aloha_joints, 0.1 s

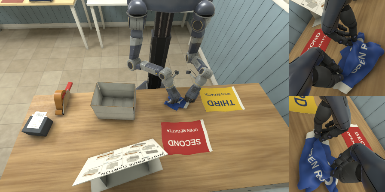R joints 7 20 -48 93 13 -70 4, 446 47 859, -1 -1 -100, 77 64 -1, 0, tips 15 39 126, 22 53 126, 4 52 127, -13 47 122, -28 49 109. L joints 52 9 -52 103 30 -79 -37, 444 150 858, -1 0 -100, -76 65 1, 0, tips 16 -38 125, 21 -52 126, 4 -48 126, -12 -46 121, -28 -49 109. Torso joints 630. Base. Camera 973 -227 1745, -54 6 -84, 5 100 3
[0.908, 0.156, -0.907, 1.802, 0.519, -1.384, -0.640, 0.00, 0.016, -0.038, 0.125, 0.021, -0.052, 0.126, 0.004, -0.048, 0.126, -0.012, -0.046, 0.121, -0.028, -0.049, 0.109, 0.123, 0.354, -0.843, 1.629, 0.228, -1.222, 0.069, 0.00, 0.015, 0.039, 0.126, 0.022, 0.053, 0.126, 0.004, 0.052, 0.127, -0.013, 0.047, 0.122, -0.028, 0.049, 0.109, 0.630, 0.000, 0.000, 0.000]

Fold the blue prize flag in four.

[0.949, 0.128, -0.883, 1.760, 0.531, -1.362, -0.732, 0.01, 0.017, -0.057, 0.119, 0.020, -0.042, 0.123, 0.004, -0.043, 0.123, -0.012, -0.046, 0.122, -0.028, -0.049, 0.109, 0.078, 0.360, -0.850, 1.563, 0.206, -1.159, 0.108, 0.00, 0.016, 0.058, 0.119, 0.021, 0.043, 0.122, 0.004, 0.046, 0.124, -0.013, 0.047, 0.122, -0.028, 0.049, 0.109, 0.630, 0.000, 0.000, 0.000]
